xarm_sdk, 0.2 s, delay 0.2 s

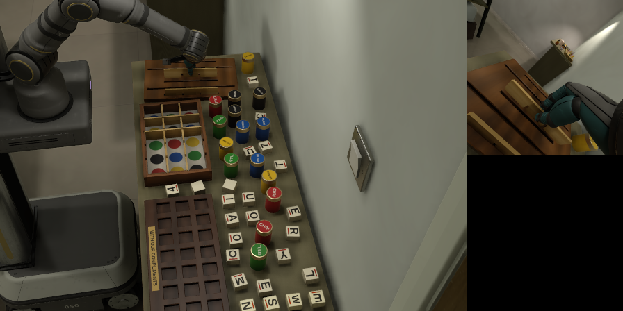R 473 80 58, 1 7 -100, 9 99 7, 0, tips 13 33 105, 18 45 106, 3 45 105. Base. Camera 338 -1231 1139, 14 66 -74, 98 -18 3
arm.set_servo_cartesian([473.4, 80.3, 57.6, 176.0, 0.4, 174.6])
arm.set_gripper_position(0)
arm.move_thumb(12.9, 32.5, 104.9)
arm.move_index(17.5, 45.0, 105.8)
arm.move_middle(3.3, 45.2, 105.2)
base.move(0.0, 0.0, 0.0)

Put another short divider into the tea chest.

arm.set_servo_cartesian([453.4, 14.9, 98.7, 176.5, -0.1, 175.6])
arm.move_thumb(13.7, 39.7, 102.1)
arm.move_index(17.0, 39.1, 103.7)
arm.move_middle(3.5, 43.0, 104.2)
base.move(0.2, 0.2, 0.0)
